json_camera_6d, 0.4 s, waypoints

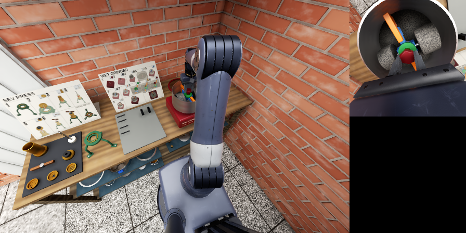R 91 -174 769, 0 58 81, -96 22 -16, 33. Base. Camera 757, 0 -58 -81
{"arm": {"position": [0.091, -0.174, 0.769], "rotation": [0.271, 0.785, -0.557, -0.963, 0.218, -0.160], "gripper": 0.033}, "base": [0.000, 0.000, 0.000]}

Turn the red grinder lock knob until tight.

{"arm": {"position": [0.092, -0.175, 0.769], "rotation": [0.222, 0.794, -0.565, -0.975, 0.179, -0.131], "gripper": 0.047}, "base": [0.000, 0.000, 0.000]}
